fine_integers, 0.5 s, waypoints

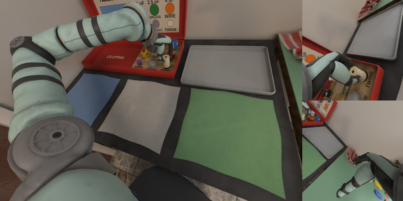R 477 -203 272, 0 0 -100, 96 29 0, 81, tips 13 -10 103, 18 89 104, 3 90 105. L 551 293 67, 0 0 -100, -97 24 0, 22, tips 13 -21 104, 18 -56 106, 3 -56 105. Base. Head 38 42. Camera 226 52 384, 33 46 -83, 58 -79 -20
47712,-20327,27220,18752,25187,-10,8060,1263,-1034,10330,1784,8898,10428,338,8962,10529,55140,29327,6746,19389,-24689,-29,2170,1272,-2138,10425,1758,-5557,10555,301,-5580,10481,0,0,0,6620,7340

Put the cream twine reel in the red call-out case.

47728,-20320,27211,18757,25193,1,8060,1258,-1031,10331,1784,8896,10429,337,8960,10529,55124,29167,5823,19392,-24690,-38,728,1392,-3742,9985,1701,-4392,10223,337,-5079,10294,1,0,-1,6643,7312
